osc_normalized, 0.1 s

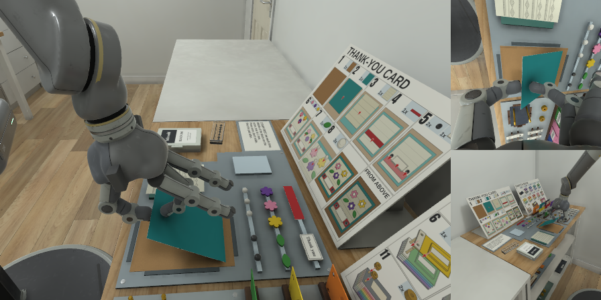R 416 -312 68, 20 -8 -98, 91 -36 21, 13, tips 0 -20 158, 30 125 157, 0 16 160, -30 122 160. Base. Camera 373 -653 436, 36 73 -57, 90 -43 2

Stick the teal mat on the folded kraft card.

[-0.028, 0.012, -0.079, 0.000, 0.000, 0.000, 0.82, 0.000, 0.000, 0.000, 0.000, 0.000, 0.000, 0.000, 0.000, 0.000, 0.000, 0.000, 0.000, 0.000, 0.000, 0.000]
